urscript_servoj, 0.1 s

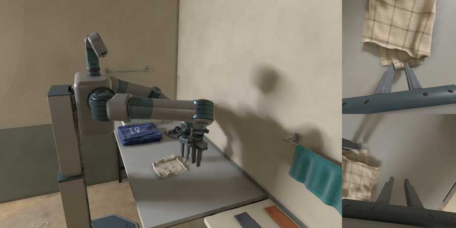R joints 92 27 -124 96 -93 56 -125, 599 -160 117, 0 0 -100, 25 -97 0, 33. L joints 74 15 -109 76 79 -64 -85, 626 61 26, 0 1 -100, -48 88 1, 33. Torso joints 836. Base. Camera 12 -1212 900, 34 87 -36, 93 -36 2
servoj([1.6024, 0.4735, -2.1688, 1.6813, -1.6149, 0.9837, -2.1843]) # right
rq_move(189) # right
servoj([1.2855, 0.2619, -1.9092, 1.3241, 1.3779, -1.1172, -1.4889]) # left
rq_move(189) # left
set_torso([0.836])
set_base([0.000, 0.000, 0.0000])

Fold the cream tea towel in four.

servoj([1.2691, 0.2531, -1.9099, 1.2977, 1.3745, -1.1088, -1.5016]) # left
rq_move(195) # left
set_base([0.000, 0.000, -0.0003])
